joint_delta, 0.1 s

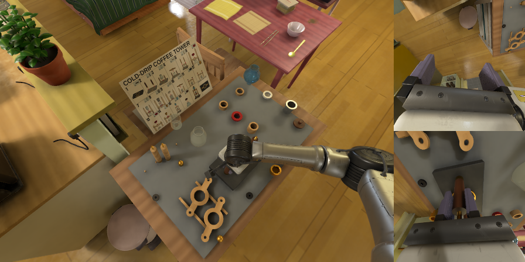R joints 41 44 -76 112 -129 83 126, 393 -189 124, 0 0 -100, 87 49 0, 24. L joints 22 112 -8 115 115 -95 21, 331 498 570, 0 0 -100, 0 -100 0, 94. Torso joints 750. Base. Head -15 63. Camera 221 -16 838, 43 -11 -89, -25 -97 0

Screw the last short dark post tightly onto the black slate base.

R480496526498492512647493 L500500500500499501500500 B500500500 E501500
